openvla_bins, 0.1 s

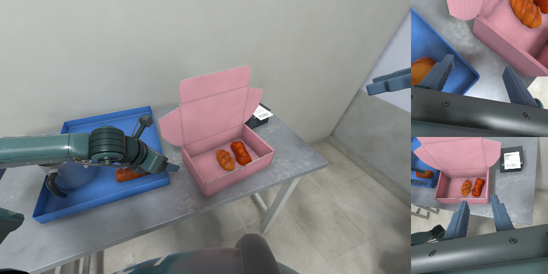R 330 -99 338, -51 9 85, 75 -44 50, 34. L -125 76 547, 35 29 89, 81 38 -44, 78. Base. Camera 531, 0 -74 -68

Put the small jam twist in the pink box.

128 128 128 128 128 128 79 115 129 131 129 139 137 180 128 128 128
